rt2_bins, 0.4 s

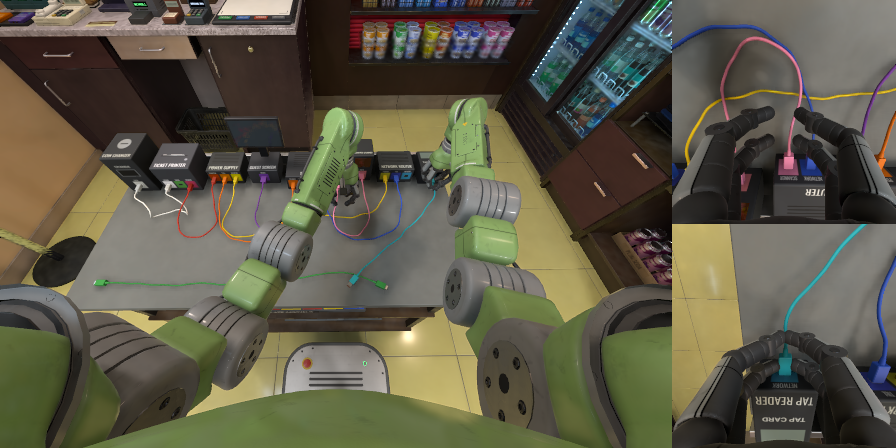R 660 -337 42, -2 1 -100, -7 100 1, 0, tips 19 -4 147, 18 6 147, -18 13 146, -18 -12 145. L 575 -16 69, -2 0 -100, -1 100 0, 21, tips 18 18 147, 18 -18 147, -18 -19 146, -18 19 147. Base. Head 0 58. Camera 102 -2 675, 53 0 -85, 0 -100 0

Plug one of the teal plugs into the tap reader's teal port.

0 130 128 129 128 128 128 255 128 128 128 128 128 128 128 128 128 128 128 128 128 128 128 128 128 128 212 128 128 128 128 128 128 128 128 128 128 128 128 128 128 128 128 128
